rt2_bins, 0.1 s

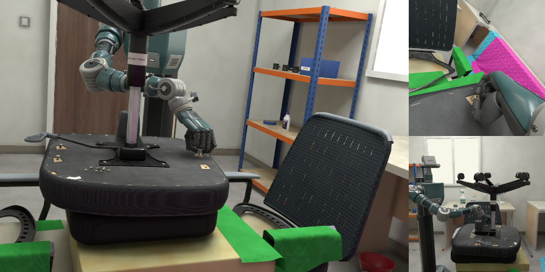R 377 410 821, 2 8 -100, 17 98 9, 5, tips 16 31 106, 21 57 108, 7 45 75, -10 41 66, -22 40 59. Camera 1526 888 1144, -91 -37 -21, -40 91 11

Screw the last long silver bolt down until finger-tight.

0 128 128 128 128 128 128 248 127 129 128 127 127 128 128 128 128 128 128 128 128 128 128
